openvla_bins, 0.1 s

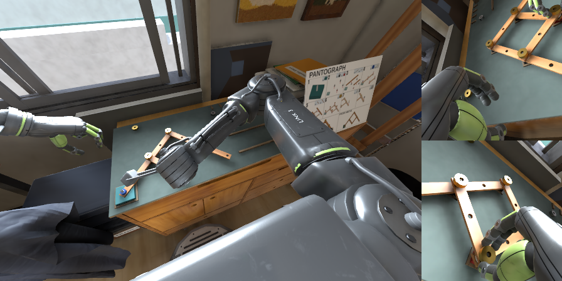R -112 100 491, 0 63 78, -30 -74 60, 22, tips 14 26 124, 24 61 126, 6 64 125, -10 43 56, -22 42 50. L -396 23 457, 0 63 78, -75 52 -41, 36, tips 14 -22 124, 23 -73 126, 6 -72 125, -10 -40 66, -21 -39 60. Base. Head -21 51. Camera 503, 0 -63 -78

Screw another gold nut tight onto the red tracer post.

128 128 128 128 109 104 94 128 127 128 128 131 128 128 130 128 128 128 130 128 127 130 128 128 128 128 128 128 95 128 128 128 128 128 128 128 128 128 128 128 128 128 128 128 128 128 128 128 128
